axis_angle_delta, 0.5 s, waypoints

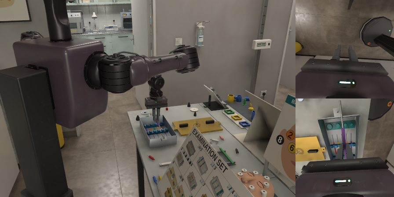R 506 -88 124, 0 1 -100, -74 68 1, 8. L 457 344 165, 0 1 -100, -70 -71 -1, 24. Base. Camera -456 -710 709, 76 53 -38, 56 -82 -3

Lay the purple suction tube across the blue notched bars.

right position: 3.4 8.5 -2.7; rotation: -0.44 -0.37 0.82 0.6; gripper: 0.0
left position: 0.0 0.2 -0.1; rotation: -0.95 0.16 0.25 0.2
base: 0.0 0.0 0.0
